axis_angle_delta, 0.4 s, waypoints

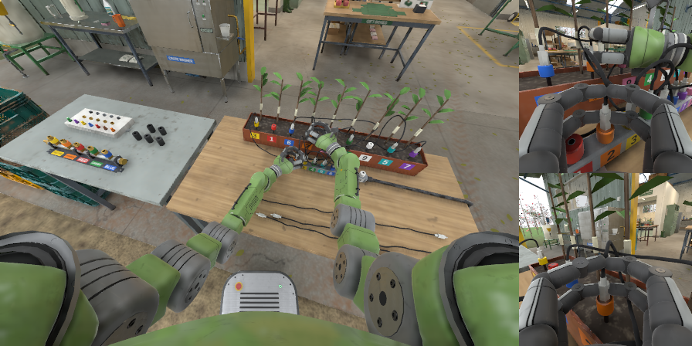R 782 -258 956, 90 44 4, 44 -90 -3, 0, tips 22 -6 130, 18 6 132, -18 9 130, -18 -13 130. L 669 -193 889, 67 -74 1, -74 -67 -1, 0, tips 19 7 131, 18 -6 131, -18 -11 129, -18 11 128. Base. Head 0 55. Camera 108 -2 1520, 57 0 -82, 0 -100 0

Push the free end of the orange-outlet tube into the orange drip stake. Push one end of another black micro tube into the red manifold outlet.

right position: -0.1 0.0 -0.2; rotation: 0.17 -0.98 -0.10 0.4; thumb: -0.4 2.6 -2.4; index: 0.0 -3.9 -4.2; middle: 0.0 -3.6 -3.6; ring: 0.0 3.9 -3.6
left position: -0.1 0.1 -0.1; rotation: 0.20 -0.98 -0.10 0.3; gripper: 1.6; thumb: -0.1 1.3 0.0; index: 0.0 -1.4 0.0; middle: 0.0 -0.9 0.1; ring: 0.0 0.8 0.2
base: 0.0 0.0 0.0
